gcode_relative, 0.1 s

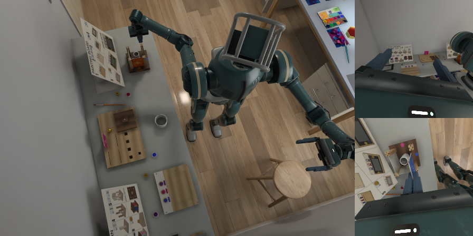R -382 -452 260, 0 0 -100, -3 100 0, 1. L 503 140 577, -9 -99 -7, -96 11 -24, 110. Base. Camera 561 -428 1571, -29 8 -95, 18 98 3

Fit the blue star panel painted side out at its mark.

T1 G91 G1 X-0.2 Y0.3 Z-4.4 A0.0 B0.0 C0.0 S0.1
